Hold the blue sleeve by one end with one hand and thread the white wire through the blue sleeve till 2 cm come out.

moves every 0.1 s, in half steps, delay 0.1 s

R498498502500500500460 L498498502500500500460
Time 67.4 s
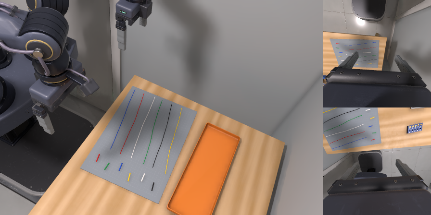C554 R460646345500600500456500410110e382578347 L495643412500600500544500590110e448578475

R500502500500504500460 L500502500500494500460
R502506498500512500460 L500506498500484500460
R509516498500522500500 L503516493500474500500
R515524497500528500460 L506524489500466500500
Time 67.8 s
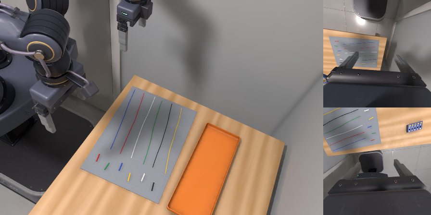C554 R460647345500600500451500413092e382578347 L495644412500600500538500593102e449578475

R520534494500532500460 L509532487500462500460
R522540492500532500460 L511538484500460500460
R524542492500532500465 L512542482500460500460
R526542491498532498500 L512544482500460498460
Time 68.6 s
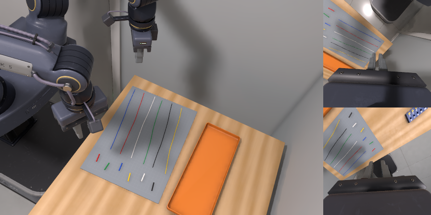C554 R470663342499600500418499443022e395581345 L500660405500600500483500598008e454580465

R526542491500532498500 L512542482500460500500
R526544491500534498500 L512542482500460498500
R526542493500532500500 L512542482500460498500
R526542493500532500500 L512542482500460500500
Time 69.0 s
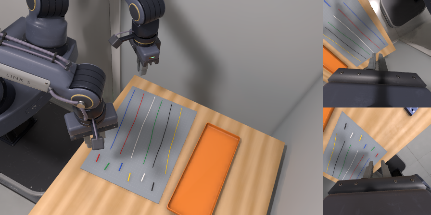C554 R476672340500600500407500464022e403583345 L503669401500600501455499590008e458582459

R526544491498532500500 L514542482498460500500
R524544490498532498500 L514544482498460500500
R524542492500532498500 L512544482500460500500
R526542491500532500500 L512542482500460500500
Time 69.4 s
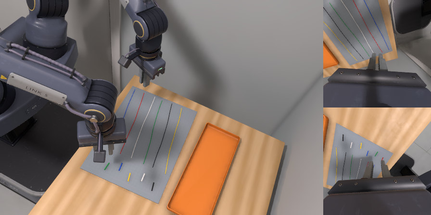C554 R481682338500600500401500486022e411587345 L506678397499600500432500573008e461584452

R526542491500532500500 L514540482500460498500
R526544493500532500500 L514542482500460498500
R524540492498532498500 L512540482500460498500
R522536492498532498500 L509536485498460500500
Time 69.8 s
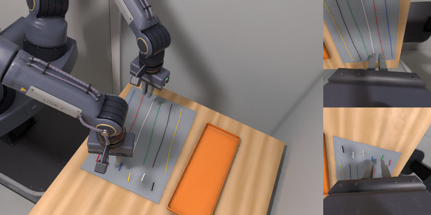C554 R487691335499600500400499509022e419591345 L509687393500600501414499550008e464588444

R515526495500528500500 L506526489498464500500
R509518498500524500500 L505516493500470500500
R504508499500516500500 L503508496500480500500
R502502500500508498500
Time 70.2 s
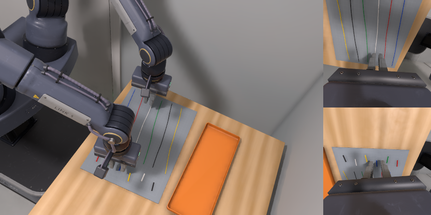C554 R490696334500600500404500528022e425595346 L511692390500600500404499528008e465591438

L498500502
hold
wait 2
R498496502 L498498502
R496496501
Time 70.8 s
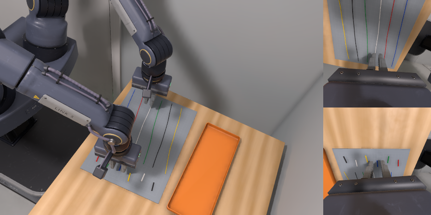C554 R491696334500600500405500530022e425595346 L511693391500600500404500527008e465591438

L496498501
R498498502 L498498502
hold
hold
R500512500500500500497
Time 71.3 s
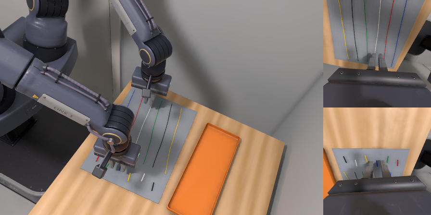C554 R490696334500600500405500530022e425595346 L511693391500600500404500527008e465591438

R502526498
R500532498
R500528500
R498518502498498500497
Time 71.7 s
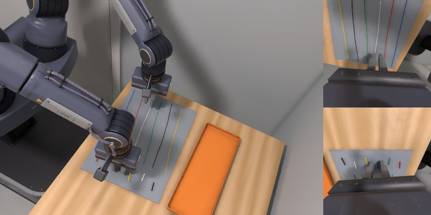C554 R491701334500600500405500530019e427597346 L511693391500600500404500527008e465591438

R500510502
R500502502500500500497
hold
R498500502500500500497
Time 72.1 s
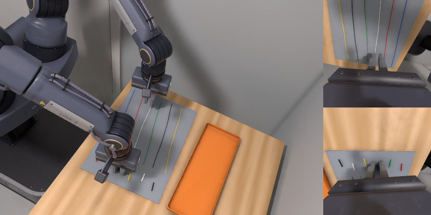C554 R491703334500600500404500529013e428598346 L511693391500600500404500527008e465591438

hold
R498500502500500500497
hold
R498500500500500500497
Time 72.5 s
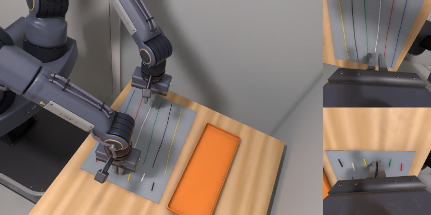C554 R491703334500600500404500529004e428598346 L511693391500600500404500527008e465591438

hold
hold
hold
R498494502497500493500
R498486502497500485508
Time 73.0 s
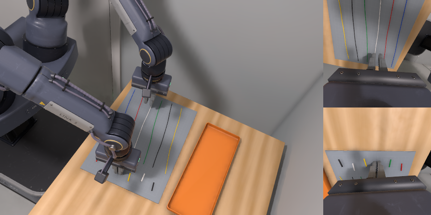C554 R491703334500600500404500529003e428598346 L511693391500600500404500527008e465591438

R500476502493498474500
R502470500492498468500
R504470503491498464500 L496498497
R504472503491498462500 L496500491
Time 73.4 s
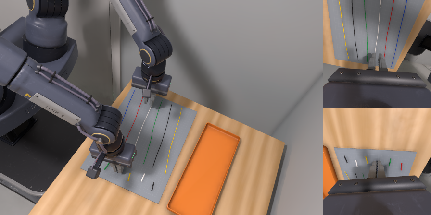C554 R491699334516599496405516528003e421592347 L511692391500600500404499527008e465591438

R505474505491498462500 L492502478500498500500
R507478503491498464500 L490504469
R507484503489498463500 L490504459
R507488505491498464500 L488506457
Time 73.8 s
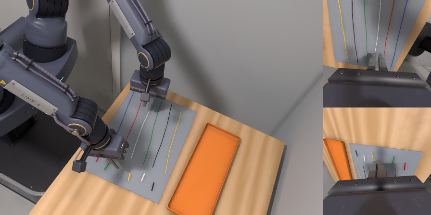C554 R492694335541591489413542525003e413586350 L509693387499600500403499526008e465592435

R507492507491498462500 L487506453
R507496505491498462500 L487506453500498498500
R507498505491498462500e540508559 L489506453
R509498504489498461500e548518556 L488506455
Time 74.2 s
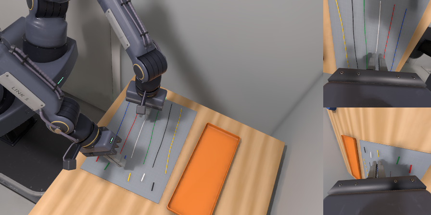C554 R494693336563576485427565520003e414584358 L507694377500600501403500526008e464595429

R509498506489498461500e554526545 L487506453
R507498503489500461500e555534529 L488506455498498500500
R507498503491500462500e559540520 L488504457
R506498503491498464500e561548512 L489504463
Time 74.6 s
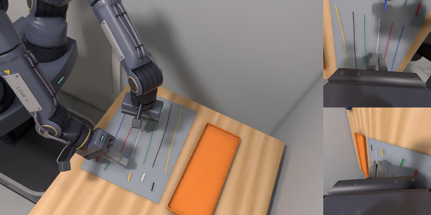C554 R496693336581556481446583514003e424588367 L504696368500600500403500525008e463599422

R504498503492498470500 L493502474
R502498502494498476500 L495502485
R502498502496500487500 L497500493500498500500
R500498502
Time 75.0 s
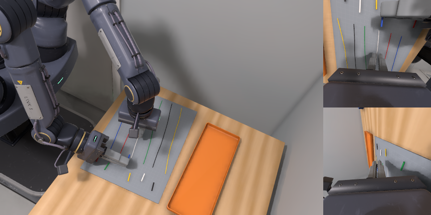C554 R497693337591536479465593508003e434596368 L503697362500600500403500524008e463601419

hold
hold
L498510502500502500500
L498522502500504500500
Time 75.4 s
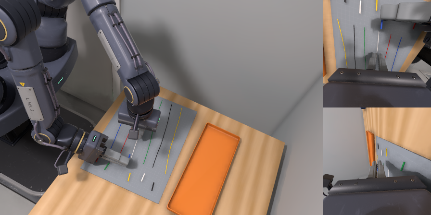C554 R497693337591534478467594508003e435597368 L503697361500600500403500523008e463602418

L500528502
L500524502
L500516502
L498510502
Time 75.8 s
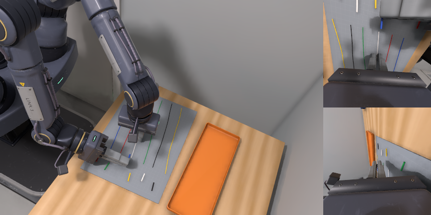C554 R497693337591534478467594508003e435597368 L503702361500600501403500525008e464604417

hold
hold
hold
L498500502500500500497
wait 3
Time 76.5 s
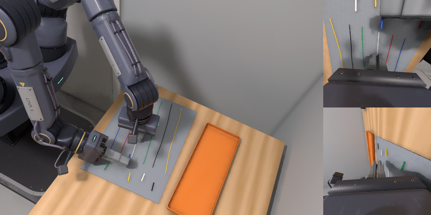C554 R497693337591534478467594508003e435597368 L503703361500600500403500525008e464604417

hold
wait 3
L498496502
L498490502498500500500
L500478500494500501500
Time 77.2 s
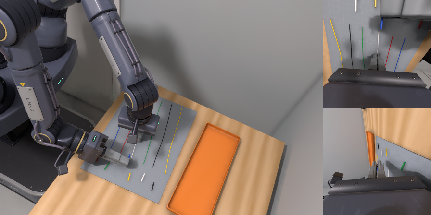C554 R497693337591534478467594508003e435597368 L503703361500600500403500525002e464604417

L498468500491500502500
L498466500489500504500
L498470500487502504500
L498476500487500502500
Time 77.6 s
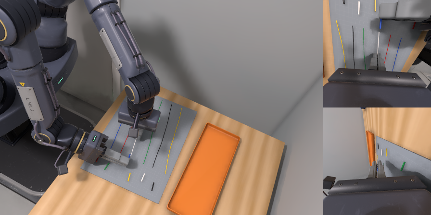C554 R497693337591534478467594508003e435597368 L502698361498600495403500525002e464601420

L498480500489500502500
L498488502493500503500
L500494502496500501500
L498496500
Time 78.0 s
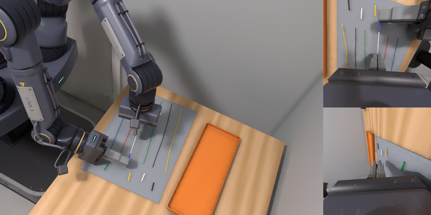C554 R497693337591534478467594508003e435597368 L502694361496599488403500525002e465598425

hold
hold
hold
L500500500496502501500
L500500498492502500500
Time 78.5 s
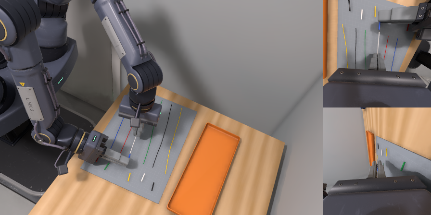C554 R497693337591534478467594508003e435597368 L502694361496599487403500525002e465598425

L500500498494502501500
L496500497
L497500495
L497498495
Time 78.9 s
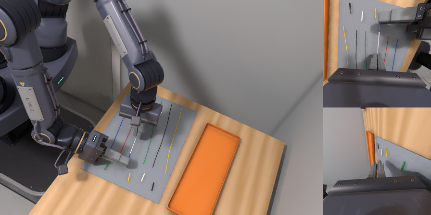C554 R497693337591534478467594508003e435597368 L503694360495599483404500527002e466598426

L497498495
L497498493502500498500
L497498493
L498498491502500498500
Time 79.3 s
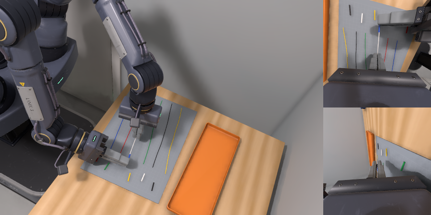C554 R497693337591534478467594508003e435597368 L502694359496599484404500527002e466598425

L497498493502500500500
L495498493502500500500
hold
hold
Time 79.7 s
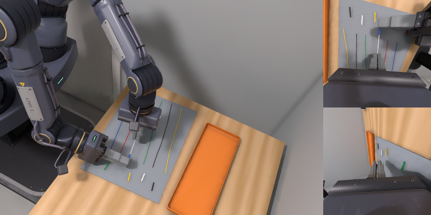C554 R497693337591534478467594508003e435597368 L502694357496599486404500527002e465599423

hold
L498498498502498498500
L496496489504498499500
L492496480507498497500
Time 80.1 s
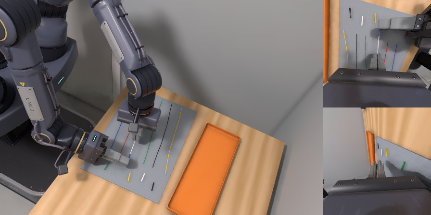C554 R497693337591534478467594508003e435597368 L502694356497599487403500526002e465600423

L493496474509500498500
L491498472509500498500
L493498472509500498500
L492498478507500497500
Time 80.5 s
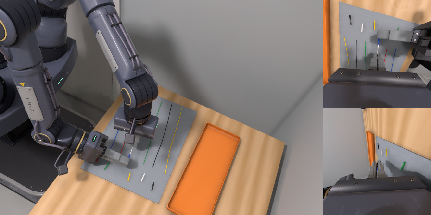C554 R497693337591534478467594508003e435597368 L500693351498600492403500526002e463603417

L495498485504500499500
L497498493
hold
hold
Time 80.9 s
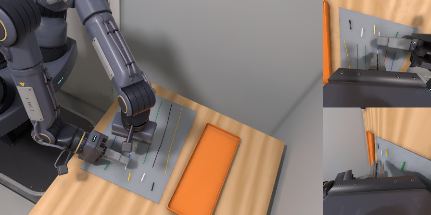C554 R497693337591534478467594508003e435597368 L499693348499600495403500526002e461606413

hold
R498498502500500500512
hold
hold
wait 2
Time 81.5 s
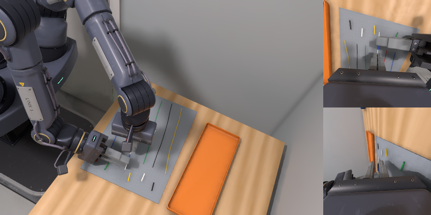C554 R497693337591534478467594508015e435597368 L499693348499600495403500526002e461606413

R491494502
R479490504
R464484505
R453480501 L498500502
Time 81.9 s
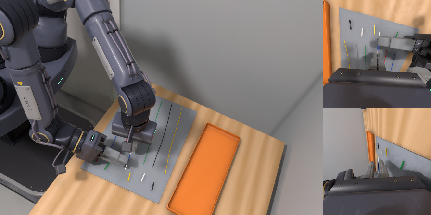C554 R495692337591534478467594508015e434596368 L499693348499600495403500526002e461606413

R446474485 L498508502502500500500
R445470467500500500512e461474468 L498518502502500498500e509514494
R453470448e459476459 L500526500504500499500
R461470439e456478455 L500532502504500499500
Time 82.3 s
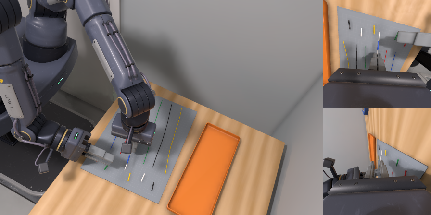C554 R485688334591534478467594508015e427591364 L499695348499600496403500526002e462607412

R469474441e457482457 L500532500504500499500
R477476451e462486466 L498526502504500499500
R484480464e474490479 L498516502
R490486478 L500508502
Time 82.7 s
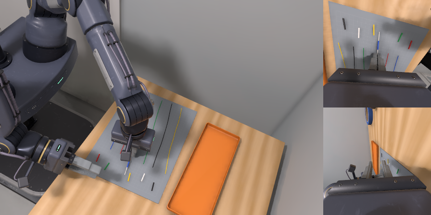C554 R478682323591534478467594508027e418587356 L499701348499600500403500526002e463610410

R496492491 L500504502
hold
hold
hold
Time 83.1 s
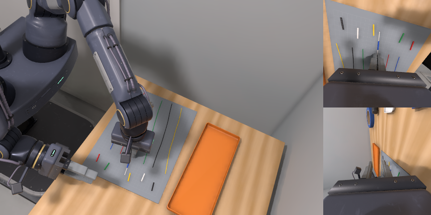C554 R477681319591534478466594508027e415586354 L499703348500600500403500526002e463611409

hold
hold
R501498504
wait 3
L500498502500500500513
hold
hold
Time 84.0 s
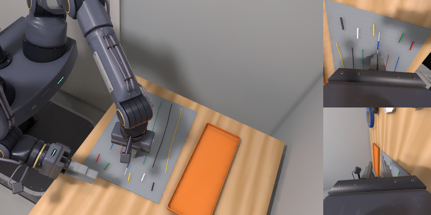C554 R477681320591534478466594508027e416586354 L499703348500600500403500526002e463611409

hold
hold
L498490502
L499480504
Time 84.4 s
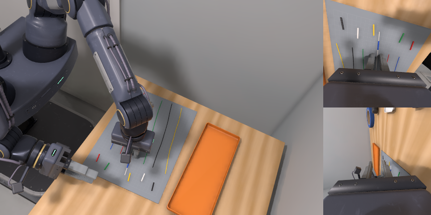C554 R477681320591534478466594508027e416586354 L499703348500600500403500526015e463611409

L500460508
L503446517500500500519
L503434525
L506434532
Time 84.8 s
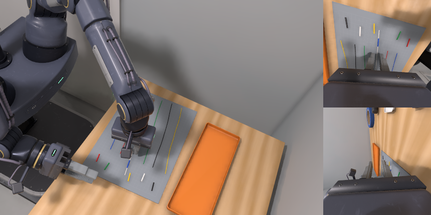C554 R477681320591534478466594508027e416586354 L500696349500600500403500526015e462608411

L506444530
L505460525
L501480515
hold
